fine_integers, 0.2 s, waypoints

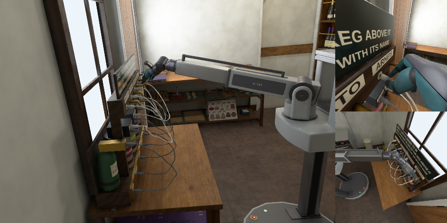R 863 -456 431, 61 -10 -78, 8 -98 18, 0, tips 15 41 122, 15 65 123, 6 36 82, -9 30 74, -18 31 65. Base. Camera 687 1161 798, 2 -94 -34, -100 1 -8
86318,-45634,43094,28281,2025,9613,0,1506,4104,12245,1539,6466,12254,614,3562,8232,-913,3039,7360,-1819,3123,6536,0,0,0

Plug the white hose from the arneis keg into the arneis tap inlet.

86143,-45670,43257,28282,2015,9614,0,1342,4044,12222,1543,6457,12253,630,3602,8251,-860,3038,7306,-1745,3132,6479,-2,3,-3
